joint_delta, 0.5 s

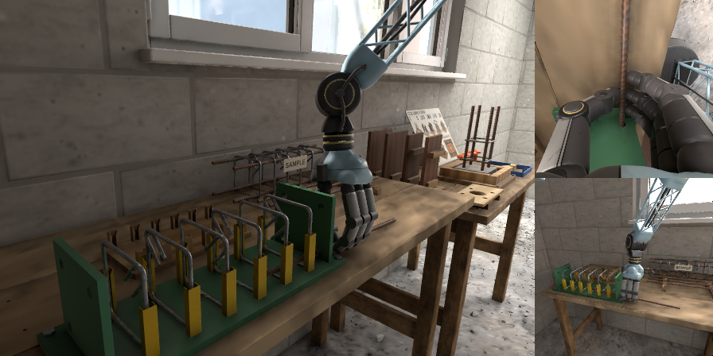R joints 74 89 37 108 83 -44 40, 417 -293 19, -14 8 -99, -98 13 15, 6, tips 0 -17 176, 30 12 179, 0 12 179, -30 13 178. Torso joints 833. Camera 132 344 318, 58 -78 -25, -80 -60 2

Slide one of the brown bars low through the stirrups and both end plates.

R500499500501501500500513t500492500i500509499m500510500r500508500
